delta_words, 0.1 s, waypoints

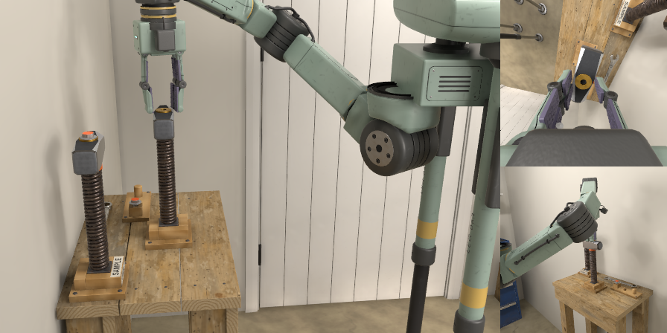R -161 258 1093, 1 100 0, -92 1 -38, 40. Base. Camera 536, 0 33 94, 100 0 0

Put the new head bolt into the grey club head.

R left 2 up 14 away 3 cw 1 B500500500
